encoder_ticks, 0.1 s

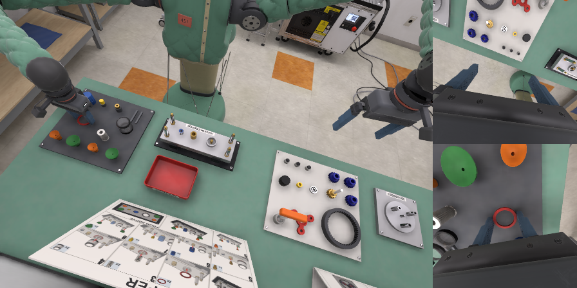R joints 94 62 -88 119 -87 94 -113, 669 -302 13, 0 0 -100, -16 -99 0, 50. L joints -17 126 24 97 124 -89 20, 688 532 273, 0 0 -100, 0 -100 0, 110. Torso joints 480. Base. Camera 1011 140 678, -45 6 -89, -14 98 13
3112,2749,1049,3399,1063,3113,759,50,1854,3478,2326,3155,3458,1039,2276,110,480,0,0,2048

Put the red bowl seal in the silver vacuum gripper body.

3112,2748,1049,3398,1063,3114,759,45,1854,3478,2326,3155,3458,1039,2276,110,480,0,0,2048
